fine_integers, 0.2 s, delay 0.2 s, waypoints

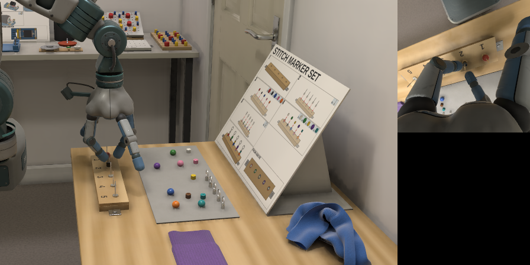R 365 -160 56, 0 0 -100, 92 40 1, 15, tips 0 -17 157, 121 0 141, 0 17 158, -118 0 143. Base. Camera 204 -1452 580, 26 90 -34, 97 -26 4
36481,-15959,5617,17242,26239,80,1472,0,-1715,15714,12110,0,14084,0,1656,15755,-11817,0,14279,0,0,0

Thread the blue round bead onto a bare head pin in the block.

38721,-18538,7340,17195,26245,52,2202,0,-2090,15720,12259,0,13935,0,2053,15765,-12238,0,13969,29,1,5
